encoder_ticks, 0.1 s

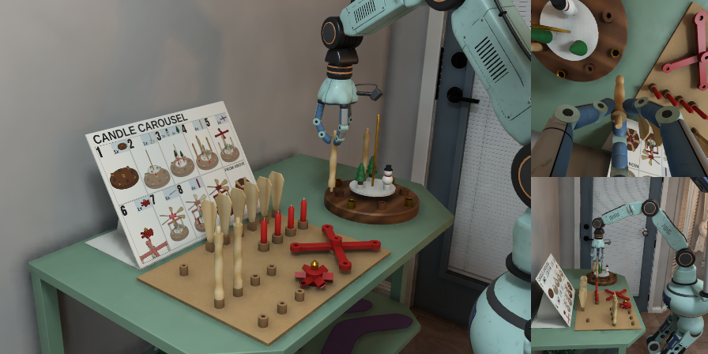R joints 20 28 82 3 62 -106, 517 -190 1027, 1 0 -100, 10 100 0, 12, tips 0 -14 146, 11 7 146, -13 7 146. Torso joints 277. Base. Camera -200 1002 1436, 58 -74 -35, -79 -62 2
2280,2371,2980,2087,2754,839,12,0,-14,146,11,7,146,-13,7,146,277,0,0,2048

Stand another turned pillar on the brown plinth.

2330,2429,2876,2090,2799,791,0,0,-2,140,-4,-2,137,3,-1,137,277,0,0,2048
